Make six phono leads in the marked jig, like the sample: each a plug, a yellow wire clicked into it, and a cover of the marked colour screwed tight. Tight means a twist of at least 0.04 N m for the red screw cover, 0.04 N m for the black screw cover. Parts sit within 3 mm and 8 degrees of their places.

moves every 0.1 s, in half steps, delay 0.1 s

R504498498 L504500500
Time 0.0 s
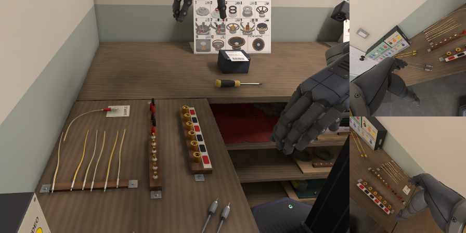C534 R520539420500600500406500467096t515488623i521606624m504606625r487607622l472604602e556526496 L559565336500600500594500533096t515512623i521394624m504394625r487393622l472396602e609558397

L502500500
L500500500500500502500
L496502500502500504500e503510494
L493506505505500505500e509518489
L491508507505500507500e514524486
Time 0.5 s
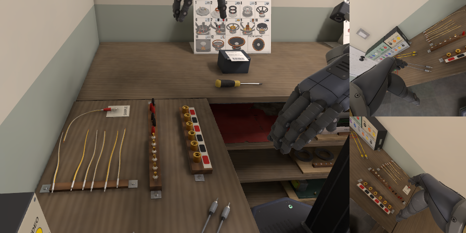C534 R520539420500600500406500467096t515488623i521606624m504606625r487607622l472604602e556526496 L558565336498600501594501533096t515512623i521394624m504394625r487393622l472396602e610559397

L487510512507500509500e518530484
L486514516509500511500e522536479
L486518518511500511500e527540474
R502498500 L487518522516502512500e534542467
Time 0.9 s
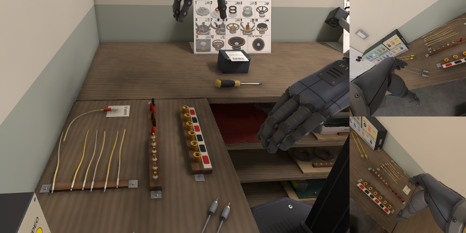C534 R520539420500600500406500467096t515488623i521606624m504606625r487607622l472604602e556526496 L554568340491599507594506533096t515512623i521394624m504394625r487393622l472396602e614566393

L487522528518502512500e540544463
L492526531521502509500e543546460
L497528537527504509500e549546454
L503530540531504506500e554544449
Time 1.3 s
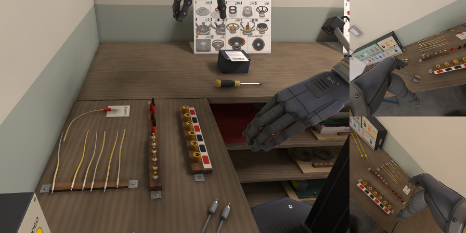C534 R520539420500600500406500467096t515488623i521606624m504606625r487607622l472604602e556526496 L551573347484596522594508532096t515512623i521394624m504394625r487393622l472396602e623576385

L511534543534504502500e560540446
L522534546538504497500e563536442
L532534544542502495500e569532439
L540534543543502491500e571526437
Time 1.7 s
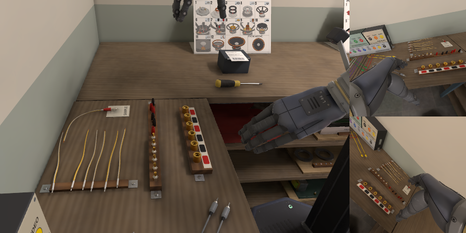C534 R520539420500600500406500467096t515488623i521606624m504606625r487607622l472604602e556526496 L554581358485587547595500531096t515512623i521394624m504394625r487393622l472396602e636585373

L547530540546502484500e570516433
L555526537550500478500
L563522532549496474500
L566516528549496470500
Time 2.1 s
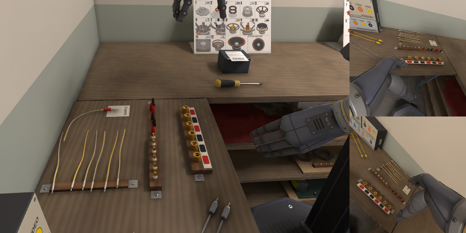C534 R520539420500600500406500467096t515488623i521606624m504606625r487607622l472604602e556526496 L565587368496567574593476527096t515512623i521394624m504394625r487393622l472396602e653589358

L569510520550494465500
L568506514548492462500e567482439
L568500510545490460500e565476437
L563494504543490460500e559470444
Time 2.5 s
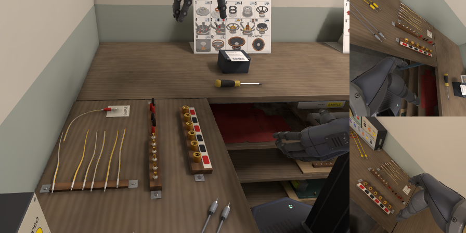C534 R520539420500600500406500467096t515488623i521606624m504606625r487607622l472604602e556526496 L580588373504536593581444518096t515512623i521394624m504394625r487393622l472396602e669586344

L558488497541488459500e554468449
L554486493539488459500e548464452
L547484492535488461500e545464456
L541484491531488462500e537464461
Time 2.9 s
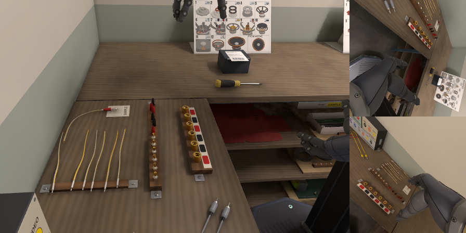C534 R520539419500600500406500467096t515488623i521606624m504606625r487607622l472604602e556526496 L592584372501504600558419503096t515512623i521394624m504394625r487393622l472396602e683579332

L535484488528490464500e532466466
L529484486524490469500e527466470
L525486487521492473500e523470475
L521488489517492478500e520476481
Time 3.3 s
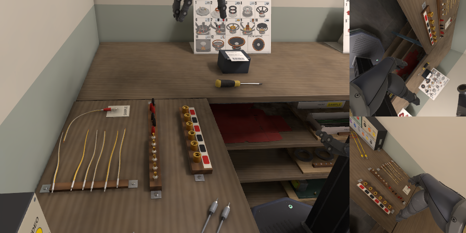C534 R520538419500600500406500467096t515488623i521606624m504606625r487607622l472604602e556526496 L598580370491485598535407489096t515512623i521394624m504394625r487393622l472396602e691570324

L515490492514494482500e514482486
L509492495509496489500e509486489
L506496497505498493500e505492491
L504498500
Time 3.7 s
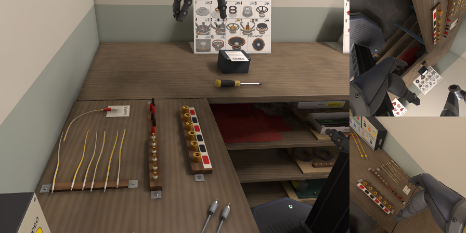C534 R520538419500600500406500467096t515488623i521606624m504606625r487607622l472604602e556526496 L601577368484477596525405482096t515512623i521394624m504394625r487393622l472396602e694566321

hold
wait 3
L504498501
hold
hold
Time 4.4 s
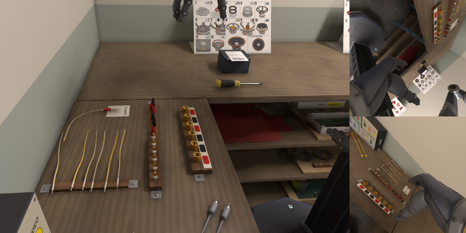C534 R520539419500600500406500467096t515488623i521606624m504606625r487607622l472604602e556526496 L601577368484477596524405481096t515512623i521394624m504394625r487393622l472396602e695565320

hold
L502500500 B504500498
B513499494
B524498489
B534497485
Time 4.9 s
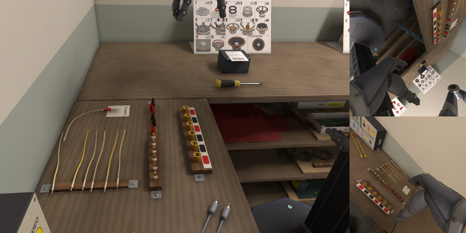C534 R519538420500600500405500468096t515488623i521606624m504606625r487607622l472604602e555526496 L600577368485477596524405481096t515512623i521394624m504394625r487393622l472396602e692565319

B543496481
B549496478
B553495476
B554495475
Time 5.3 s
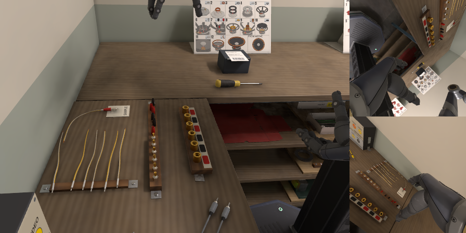C534 R501538423500600500404500473096t515488623i521606624m504606625r487607622l472604602e542526497 L579577366490477597523405479096t515512623i521394624m504394625r487393622l472396602e669565313

B553495476
B549496477
B544496479
B537497483
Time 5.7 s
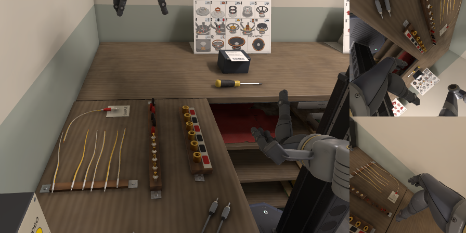C534 R479539429500600500402500480096t515488623i521606624m504606625r487607622l472604602e526526500 L552577366498477597521405478096t515512623i521394624m504394625r487393622l472396602e639565307

B529498487
B519498492
B508499496
hold
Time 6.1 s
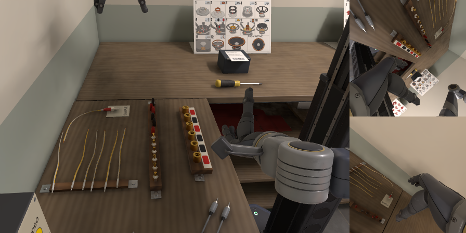C534 R467539433500600500401500485096t515488623i521606624m504606625r487607622l472604602e517526502 L538577368502477597520405477096t515512623i521394624m504394625r487393622l472396602e622565304

hold
hold
hold
hold
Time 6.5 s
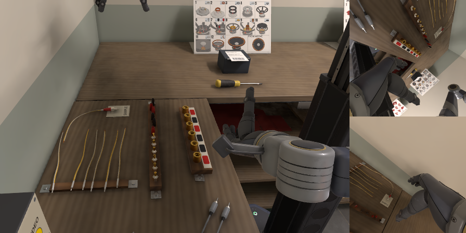C534 R469538433500600500401500485096t515488623i521606624m504606625r487607622l472604602e517526502 L539577368502477597520405477096t515512623i521394624m504394625r487393622l472396602e622565304

hold
hold
hold
hold
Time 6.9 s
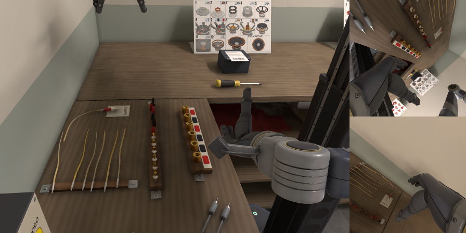C534 R467539433500600500401500485096t515488623i521606624m504606625r487607622l472604602e517526502 L538577368502477597520405477096t515512623i521394624m504394625r487393622l472396602e621565304

R502500500 L502500500
R500510500e500510500 L500510500e498510500
R500524500e500524500 L500524500e498526500
R502536500e500536500 L502536500e500538500
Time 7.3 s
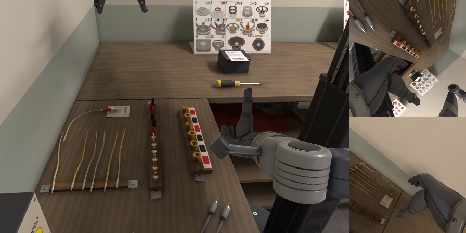C534 R468539433500600500401500485096t515488623i521606624m504606625r487607622l472604602e517527502 L538578368502477597520405477096t515512623i521394624m504394625r487393622l472396602e621566304

R504538500e498540498 L504538501e500542498
R504530500e498534498 L504530501e500536498
R502514500 L502514500
hold
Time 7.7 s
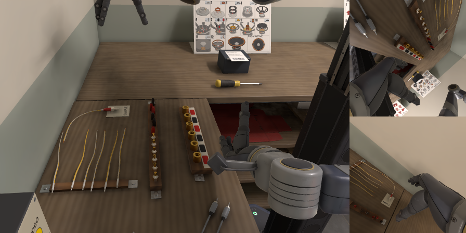C534 R468548433500600500401500485096t515488623i521606624m504606625r487607622l472604602e517535502 L538586368502477597520405477096t515512623i521394624m504394625r487393622l472396602e622574304

hold
hold
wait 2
Ri498500500m500487500r500495501
Ri496500500m500461491r500472499l501485506
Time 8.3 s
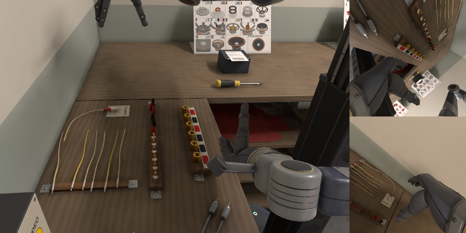C534 R468548433500600500401500485096t515488623i521606624m504606625r487607622l472604602e517535502 L538586368502477597520405477096t515512623i521394624m504394625r487393622l472396602e621575304

Ri495500500m501444468r501440477l505454502
Rm502455454r502443452l507438477
Ri498500500m502479461r506469448l506455454
Rm501495481r502493473l504484459
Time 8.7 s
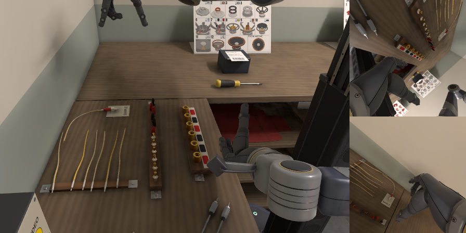C534 R468548433500600500401500485073t515488623i516604624m505548594r489546597l474555602e517535502 L538586368502477597520405477096t515512623i521394624m504394625r487393622l472396602e621575304

Rr500500493
Rm500500498r500501496l501500495
R504504498500498500500t500506502i500494502l501500498 L504500500502500498500t500496501i500505501m500505500r500505500l500503502
R509514491500494500500t500512501i500489501 L506498497505498491500
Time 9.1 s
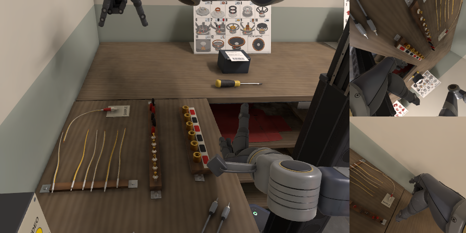C534 R468548433500600500401500485072t515488623i515606624m506543575r490540569l478539561e517535502 L538586368502477597520405477096t515512623i521394624m504394625r487393622l472396602e621575304

R512526484500490502500t500511501i500488501 L507496495506496487500t500496501i500506501m500505500r500505500l500503502
R515536478498488502500t500510499i500489496 L511494493508496485500t500494500i500505500m500505500r500505500l500504502
R517544474498488502500t500509494i500488488 L513494492510496483500t500494500i500505500m500505500r500505500
R519548471500488502500t500511488i501487483 L513492492510496483500t500495500i500504500m500505500r500505500l500503501
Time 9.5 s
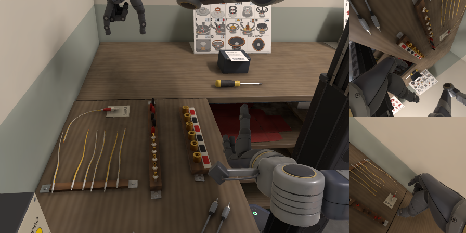C534 R469553430499600499402499478051t515501624i515591625m506544574r491541566l479539560e518539502 L539586366498472596512405473090t515506624i521402626m504400625r488400622l472400605e623574304

R520552467499486504500t501511484i501490487 L513490490510496483500t500495500i500505500m500505500r500505500
R522558465499486504500t501510488i501490494e514536498 L515490488512496480500t500494500i500505500m500505500r500505500
R524562463498486502500t501512493i501490499 L517490488512494480500i500504500m500505500r500505500l501507503
R526564463498486502500t501510498i501495500 L517490488512494480500t500495500i500504500m500505500r500505500l501515503
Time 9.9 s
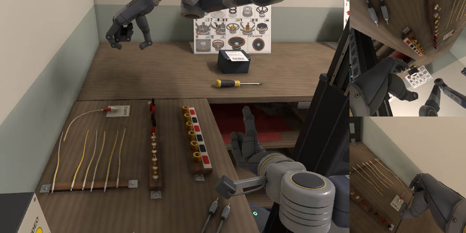C534 R473565423497600499405497468029t517516609i517575608m506544574r491541566l479539560e520548501 L541583364490465593500406465076t515499624i521409625m504407625r488407622l472403606e626572304

R525564461498484502500t501509499i501495500 L517490490512496480500t500495500i500504500m500505500r500505500l500513503
R523566461500484502500t500501499i501496498l500500499 L517490488513496478500t500495500i500504500m500505500r500505500
R523566459500486502500t499495500i500498500e511534489 L515488488513494478500t500495500i500505500m500505500r500505500l500505500
R525566459498486502500t500501500i500499500e513532490 L517488488512494480500t500495500i500505500m500505500r500505500
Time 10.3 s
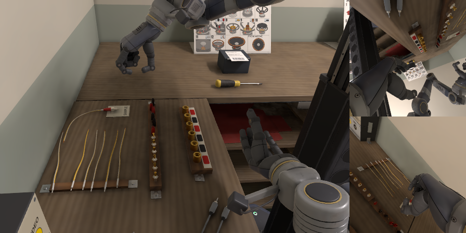C534 R478580414496600498410496458014t517526606i518566607m506544574r491541566l479539560e523557498 L544581361480459589487411456064t515493624i521414625m504413625r488413622l472417609e630569305

R525566461498486502500e517534488 L517488490512496480500t500495500i500505500m500505500r500505500l500504500
R524564465499486504500e519534488 L517488490512496480500t500496500i500505500m500505500r500505500l500505500
R522560465498488502500t500504498i500494498e514530486 L515490490512494480500t500496500i500505500m500505500r500505500l500505500e516496518
R520556467498488502500t501512495i502487494m500500497r499500497l500501498e510526487 L515490490512494480500t500496500i500505500m500505500r500505500l500505500e517504526
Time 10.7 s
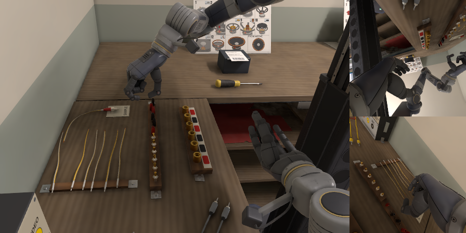C534 R483595405495600497415494448013t517527606i518566607m506543574r491541566l479539559e527564495 L547578359470455584475419448052t515487624i521420625m504420625r488419622l472423609e633565306

R520552469498490502500t500501500i500499500m500500501r499500500l500501500 L513490492510496483500t500496500i500505500m500505500r500505500l500505500e514498516
R519546473500494502500t500497502i499506503m500500501l500500501 L513492492510496483500t500496500i500505500m500505500r500505500l500505500
R515540476500496500500r500500502 L511492493510496483500t500496500i500505500m500505500r500505500l500505500
R513534478 L509494495508496485500t500496500i500505500m500505500r500505500l500505500e510498513
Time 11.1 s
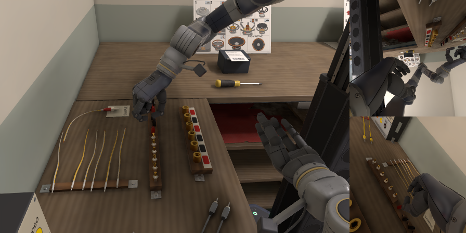C534 R487607398494600496419492442007t517531605i518562607m506543574r490540565l479539559e529570492 L549576356459454579466427440041t515482624i521426626m504426625r488426622l472430609e637564310

R510526485 L508496497507498489500t500496500i500505500m500505500r500505500l500505500e508504515
Lt500496500i500506500m500505500r500505500l500505500
Lt500495500i500506500m500505500r500505500l500505500
R502498502 L502498502500500500500t500495500i500506500m500505500r500505500l500505500
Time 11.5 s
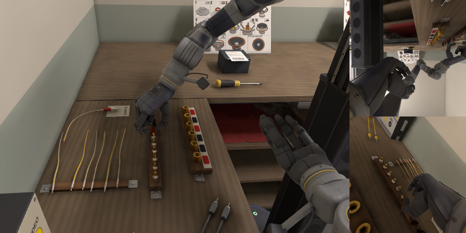C534 R489612395494600495419493441011t517528606i518565608m506543574r490540566l479539560e530573489 L550575355454454576461434436030t515478624i521433626m504432625r488432622l472436609e639564312

Lt500495500i500506500m500505500r500505500l500505500
Lt499495500i500506500m500505500r500505500l501505500
Lt499495500i500506500m500505500r500505500l501506500
Lt500495500i500506500m500505500r500505500
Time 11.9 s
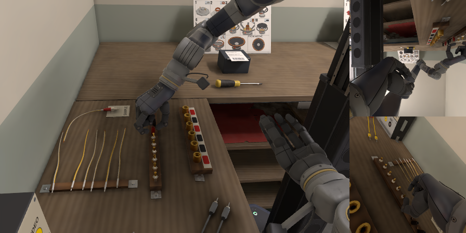C534 R489612395494600495419492441011t517528606i518565608m506543574r490540566l479539560e530573490 L550575355454454576461434436019t515472624i521440626m504438625r488438622l472442609e639564312

Lt500495500i500506500m500505500r500505500
Lt500495500i500505500m500505500r500505500l500501500
Lt500495500m500505500r500505500
R502498502 Lt500495500i500502499m500504500r500504500
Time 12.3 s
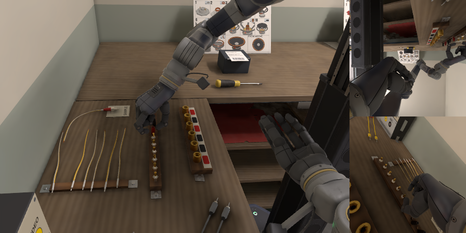C534 R489612395494600495419493441011t517528606i518565608m506543574r490540566l479539560e530573490 L550575355454454576461434436004t515465624i521447626m504445626r488445622l473447609e639564312

Lt500495500
Lt500495500
Lt501492497i500505498m500503498
Lt503478490i499513495m500507497
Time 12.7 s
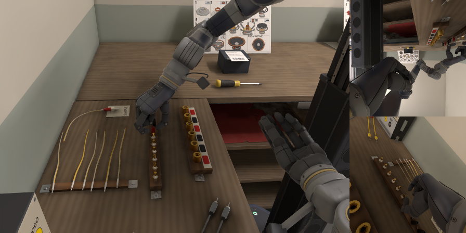C534 R489612395494600495419493441011t517528606i518565608m506543574r490540566l479539560e530573490 L550575355454454576461434436000t515460625i521448626m504449626r488449622l473447609e639564312

Lt504471485i498517492m500508496
R502512500 Lt503481492i498513495m500505498
R504528500 Lt501492496i498507497m500501499
R504534501 Lt500501500i499503499m500499500
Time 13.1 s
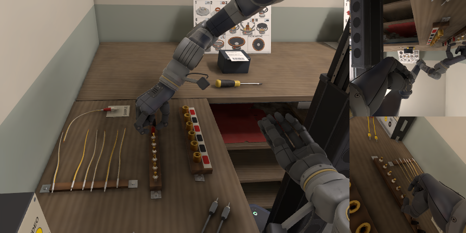C534 R489613395494600495419492441011t517528606i518565608m506543574r490540566l479539560e530573489 L550575355454454576461434436000t515455623i522449626m504452624r488449622l473447609e639564312

R502530502 Lt501502500i501502499
R502520502
R502512500 Lt500499499
R502506500 L502500500
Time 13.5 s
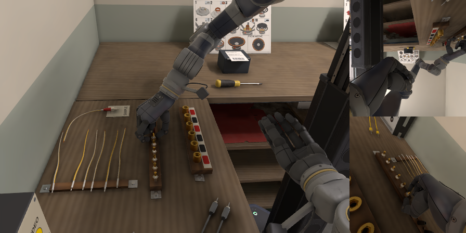C534 R489620395494600495419492441011t517528606i518565608m506543574r490540566l479539560e533575489 L550575355454454576461434436000t515459623i522449626m504451624r488449622l473447609e639564312

hold
hold
R500502500t500502501i500497500
R500500500t500504501i500495500
Ri501495500 Li499502499
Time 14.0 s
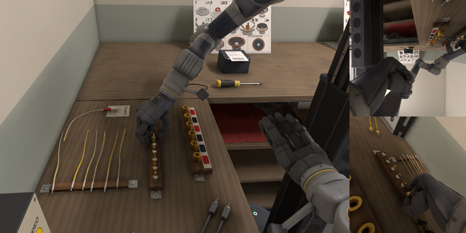C534 R490620395494600495419492441011t517529606i518565608m506543574r490540566l479539560e533575489 L550575355454454576461434436000t514459623i522449625m504451624r488449622l473447609e639564312

Rt501504500i501494499
Ri501494500 Lt501498500
R502500502t500502500i500495500
R502492502t500498500i500500499
